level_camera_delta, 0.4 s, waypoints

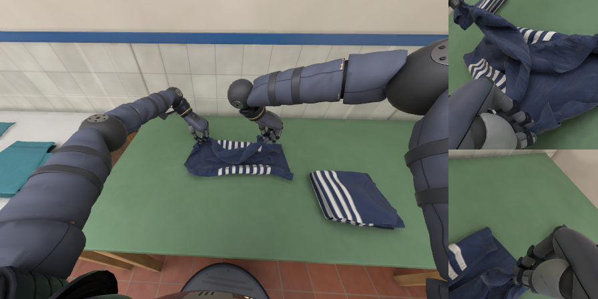R 151 367 422, 5 100 3, 97 -5 25, 0, tips 16 48 124, 21 57 127, 3 48 126, -12 47 122, -27 49 109. L -115 480 525, 0 100 -1, -92 0 39, 0, tips 15 -36 125, 21 -51 126, 5 -52 126, -13 -47 121, -28 -49 109. Head 7 46. Camera 520, 0 72 70, 100 0 0

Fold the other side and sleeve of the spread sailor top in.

R496496502504465493500t503532483i499477490m502489494r500500500l500500500 L500500500500500500499t504464483i498520491m500510495r500501500l500500500
